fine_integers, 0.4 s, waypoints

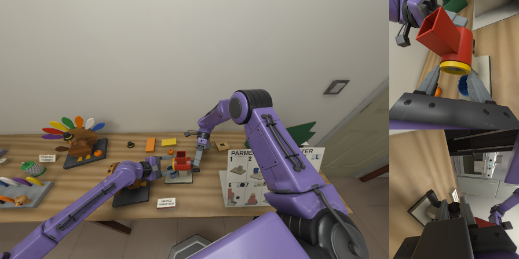R 430 -168 975, -65 54 -53, -50 21 84, 26. L 475 -52 972, 19 -83 -53, -71 26 -65, 59. Base. Camera 125 -31 1547, 65 -27 -71, -38 -92 0
42997,-16799,97530,12239,-21562,-12945,2630,47529,-5198,97196,11307,-23017,13872,5882,0,0,0

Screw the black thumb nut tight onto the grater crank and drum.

43041,-17125,97384,10214,-18891,-15156,10,47433,-5373,97135,9169,-23912,17605,4906,9,0,6
